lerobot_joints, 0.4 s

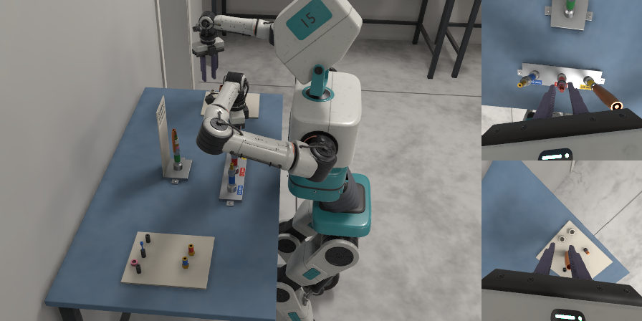R joints 110 52 -109 55 -78 94 -129, 546 -486 960, 0 0 -100, -76 -65 0, 35. L joints 109 16 -90 109 -71 89 -66, 337 5 970, 0 0 -100, 34 -94 0, 33. Torso joints 304. Base. Camera 78 1370 2008, 13 -77 -62, -98 -18 1
{"right_j1.pos": 109.6, "right_j2.pos": 52.1, "right_j3.pos": -108.6, "right_j4.pos": 54.8, "right_j5.pos": -78.4, "right_j6.pos": 94.3, "right_j7.pos": -129.0, "right_grip.pos": 27, "left_j1.pos": 109.1, "left_j2.pos": 15.6, "left_j3.pos": -89.9, "left_j4.pos": 109.5, "left_j5.pos": -70.9, "left_j6.pos": 88.9, "left_j7.pos": -66.3, "left_grip.pos": 25, "t1.pos": 304.1, "forward.pos": 0.0, "left.pos": 0.0, "turn_left.pos": 0.0}

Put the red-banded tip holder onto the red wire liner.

{"right_j1.pos": 109.5, "right_j2.pos": 52.1, "right_j3.pos": -108.6, "right_j4.pos": 54.9, "right_j5.pos": -78.4, "right_j6.pos": 94.2, "right_j7.pos": -128.9, "right_grip.pos": 27, "left_j1.pos": 115.1, "left_j2.pos": 20.0, "left_j3.pos": -87.9, "left_j4.pos": 108.3, "left_j5.pos": -64.2, "left_j6.pos": 92.4, "left_j7.pos": -54.6, "left_grip.pos": 28, "t1.pos": 305.1, "forward.pos": 0.2, "left.pos": 0.0, "turn_left.pos": 0.0}
